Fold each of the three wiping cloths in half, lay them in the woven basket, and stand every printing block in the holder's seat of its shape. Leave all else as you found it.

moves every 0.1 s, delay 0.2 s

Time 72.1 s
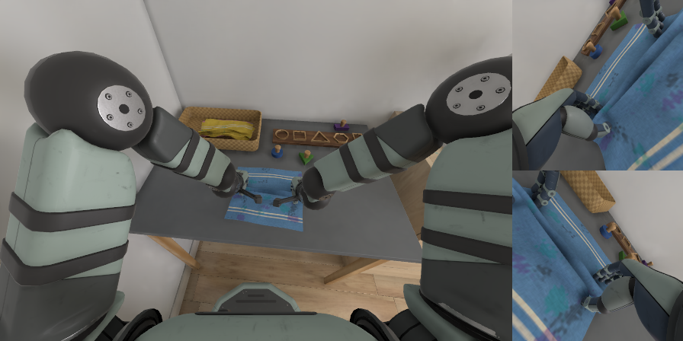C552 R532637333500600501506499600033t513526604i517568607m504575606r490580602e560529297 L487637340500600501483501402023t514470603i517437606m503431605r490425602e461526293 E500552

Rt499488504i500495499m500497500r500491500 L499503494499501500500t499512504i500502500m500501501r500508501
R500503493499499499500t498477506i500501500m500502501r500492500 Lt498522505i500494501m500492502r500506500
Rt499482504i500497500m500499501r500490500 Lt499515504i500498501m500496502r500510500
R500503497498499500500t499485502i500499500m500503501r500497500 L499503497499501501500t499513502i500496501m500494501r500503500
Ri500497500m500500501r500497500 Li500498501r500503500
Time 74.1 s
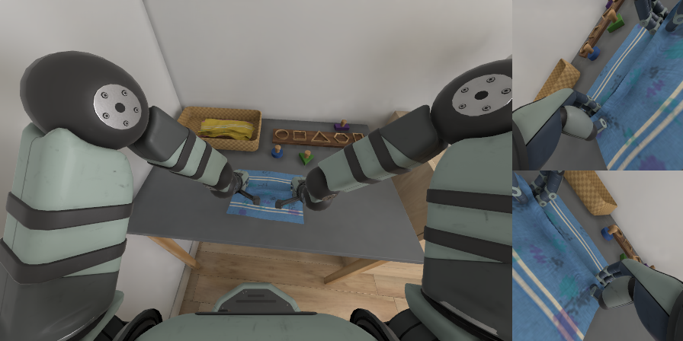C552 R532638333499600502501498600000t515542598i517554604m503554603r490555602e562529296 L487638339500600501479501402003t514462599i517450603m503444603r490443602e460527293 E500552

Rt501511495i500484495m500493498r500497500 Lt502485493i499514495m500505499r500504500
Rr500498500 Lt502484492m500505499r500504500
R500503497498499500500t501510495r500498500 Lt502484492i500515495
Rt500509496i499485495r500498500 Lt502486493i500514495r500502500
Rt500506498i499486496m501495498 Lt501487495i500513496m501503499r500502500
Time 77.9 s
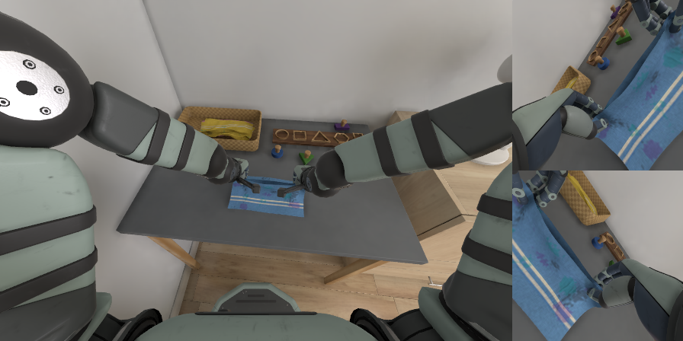C552 R531622333500600500500500600001t513536603i517549605m504550604r490545602e566519285 L488622340500600500477500403002t513465602i517452605m503450604r490455602e455517283 E500552

R501456512501500500500e510488478 L502456512501500500500
R501456513e507489479 L501456512501500500500
R501458512501500499500e505492482 L501458512
R501462510e503494485 L501463511501500500500
R501471508501500500500e501495490 L501472508
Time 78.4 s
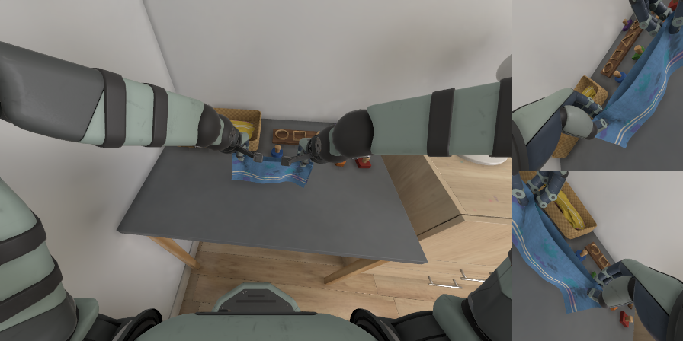C552 R532600340500600502500498600001t513536603i517549605m504550604r490545602e572512274 L488600347500600502477502403002t513465602i517452605m503450604r490455602e451510274 E500552

R500481505 L501481505
R500491502 L500491502
hold
hold
hold
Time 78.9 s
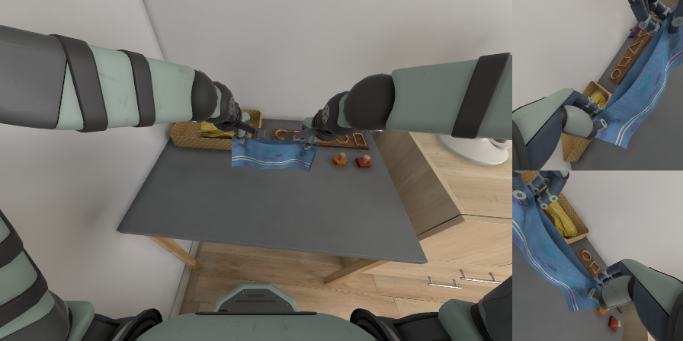C552 R532589344500600503500497600001t513536603i517549605m504550604r490545602e573510268 L489589350500600503477503403002t513465602i517452605m503450604r490455602e450508270 E500552

hold
hold
hold
hold
hold
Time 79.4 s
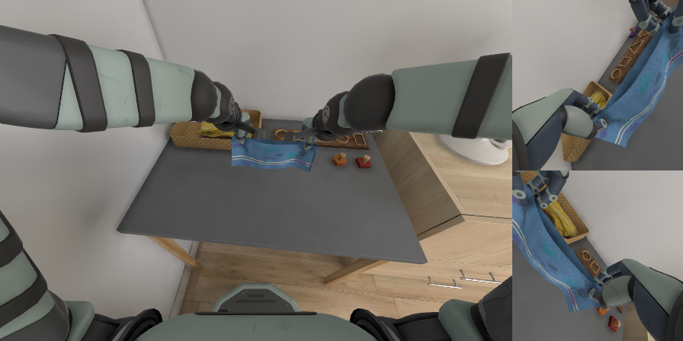C552 R532589343500600503500497600001t513536603i517549605m504550604r490545602e573510268 L489589350500600503477503403002t513465602i517452605m503450604r490455602e450508269 E500552

B507501504
B519504511
B532506518
B539508521
B541508522
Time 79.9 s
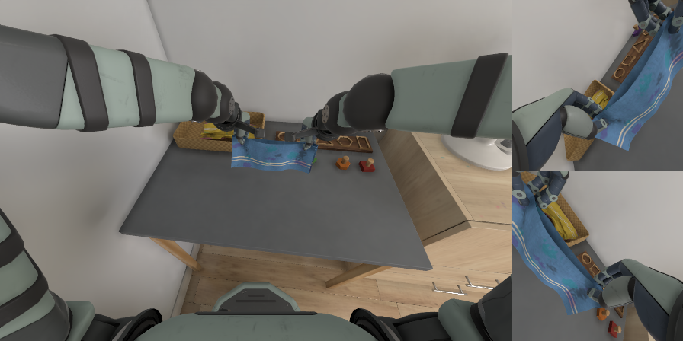C551 R532589345500600504500496600001t513536603i517549605m504550604r490545602e573510269 L489588351500600503477503403002t513465602i517452605m503450604r490455602e450508271 E500552

B535507519
B523505514
B509502506
hold
hold
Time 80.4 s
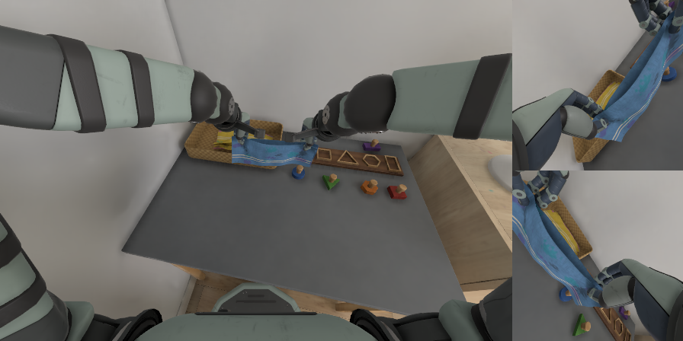C552 R533589342500600503500497600001t513536603i517549605m504550604r490545602e574510265 L489589349500600502477502403002t513465602i517452605m503450604r490455602e451508266 E500552

hold
hold
hold
hold
hold
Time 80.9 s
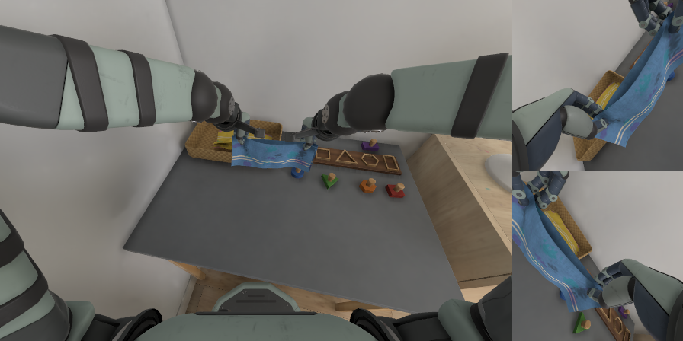C552 R532589344500600503500497600001t513536603i517549605m504550604r490545602e573510268 L489589350500600503477503403002t513465602i517452605m503450604r490455602e450508269 E500552

hold
hold
hold
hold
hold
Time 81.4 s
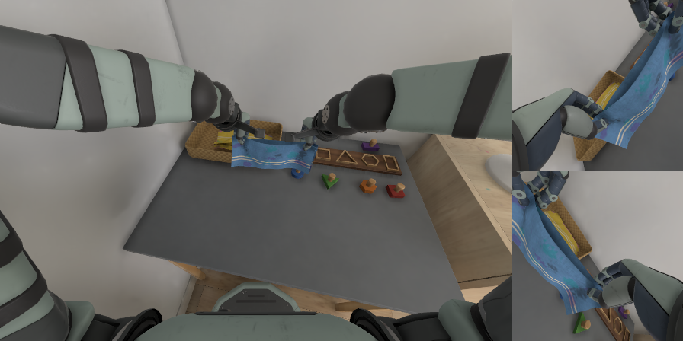C552 R532589344500600503500497600001t513536603i517549605m504550604r490545602e573510269 L489589350500600503477503403002t513465602i517452605m503450604r490455602e450508270 E500552

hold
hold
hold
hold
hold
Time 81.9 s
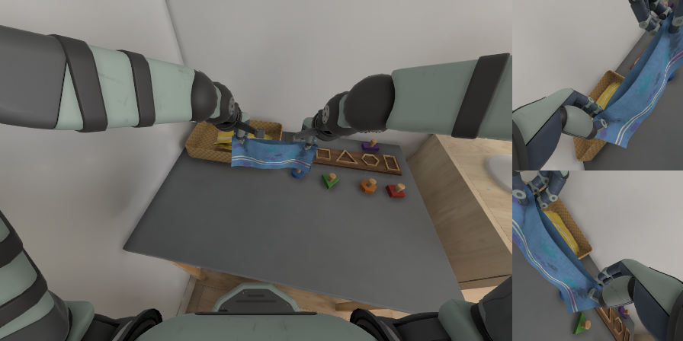C552 R532589343500600503500497600001t513536603i517549605m504550604r490545602e573510268 L489589350500600503477503403002t513465602i517452605m503450604r490455602e450508269 E500552

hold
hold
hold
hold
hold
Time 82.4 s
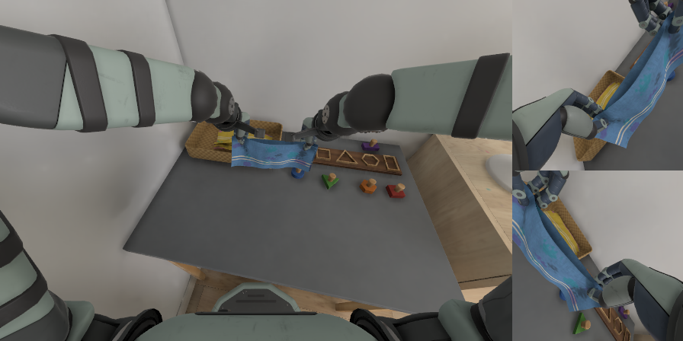C552 R532589343500600503500497600001t513536603i517549605m504550604r490545602e573510268 L489589350500600503477503403002t513465602i517452605m503450604r490455602e450508269 E500552

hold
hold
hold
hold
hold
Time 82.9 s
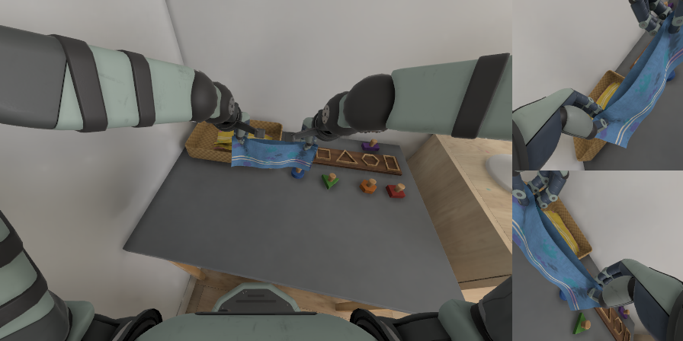C552 R532589343500600503500497600001t513536603i517549605m504550604r490545602e573510268 L489589350500600503477503403002t513465602i517452605m503450604r490455602e450508269 E500552

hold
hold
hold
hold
R492499509501500500500 L492499510501500500500
R484499522503501500500 L484499522503501499500
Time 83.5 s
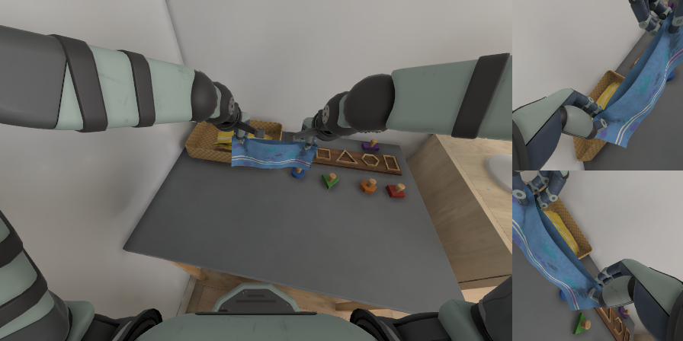C552 R532589343500600503500497600001t513536603i517549605m504550604r490545602e573510268 L489589350500600503477503403002t513465602i517452605m503450604r490455602e450508269 E500552

R476500534504501500500 L477500533504501498500
R471500540505501500500 L471500540505501498500
R470499542506501500500 L470499542505501498500
R470499542506501500500 L470498542505501498500
R471499542506501500500 L471499542506501498500
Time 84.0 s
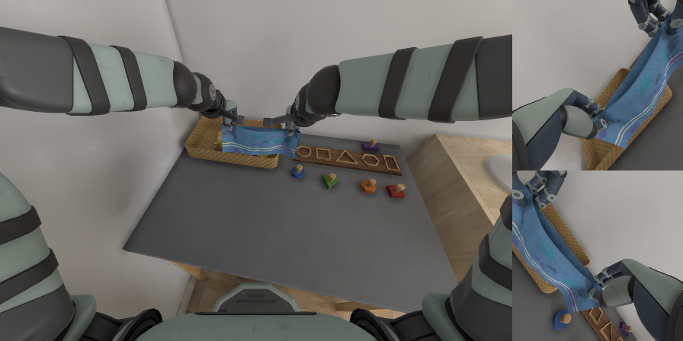C552 R521589360500600509501491600001t513536603i517549605m504550604r490545602e562513278 L478589366502600509476509403002t513465602i517452605m503450604r490455602e445512277 E500552

R473500544506501500500 L472500544506501498500
R479503545507501500500 L478503545507501498500t501494499
R486506546508501500500 L486506546508500498500
R496509546509501500500 L496509546509500498500
R504511546510500500500 L503511545509500498500t501494498i500506498
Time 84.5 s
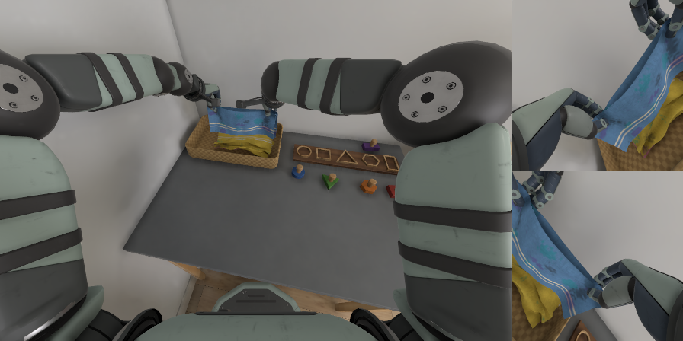C552 R507591385501598520503480598001t513536602i517549605m504550604r490545602e543524292 L463590391506598520475521406002t513465603i517452605m503450604r490455602e438523290 E500552

R508513544510500500500 L507512544509500497500i500507498r500501500
R508515540510500500500 L508514541509500497500
R506521526 L505521526506500498500
R503527509 L502528509
R500528492499500500500 L499528492499500501500
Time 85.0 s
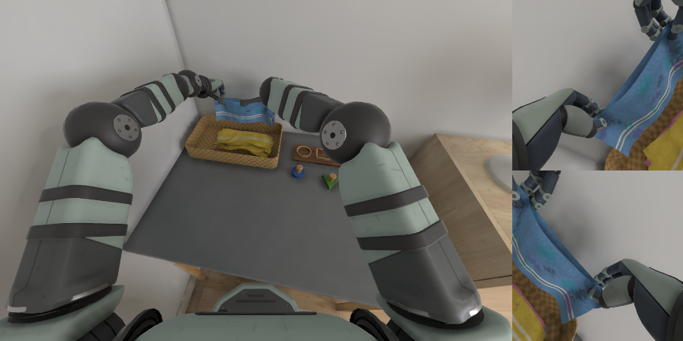C552 R508599409501593536503464593001t513536602i517549605m504550604r490545602e535545303 L464598416510593534475536410001t513465603i517452605m503450604r490456602e442547305 E500552

R498528480496500500500 L498526479497499502500
R498526475495501500500 L497525474495499502500
R497524475494501500500 L497524475494500501500
R497523476493500500500 L497523477494500501500
R497522477494500501500 L496522477494500502500
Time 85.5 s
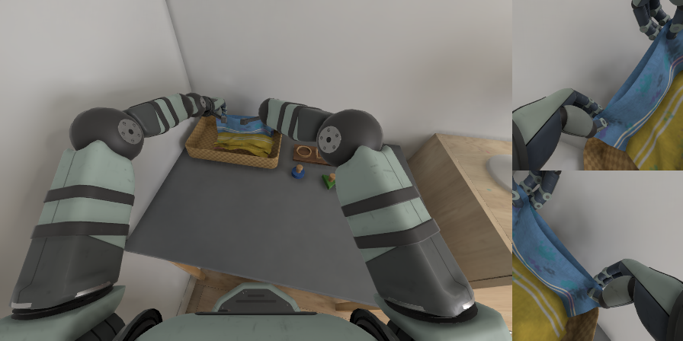C552 R507615403501595531504469595001t513536602i517549605m504550604r490545602e535549306 L463614409508595530475531408001t513465603i517452605m503450604r490456602e441550307 E500552

R497521476494500501500 L496520476494500502500
R497519476494500500500 L497518476494500502500
R497516478494500500500 L498516478495500502500
R498513482495500500500 L498513482496500501500
R500507490t500501499i500497499m500499500r500502500 L499507490497500501500t500497499i500504499m500501500r500498500
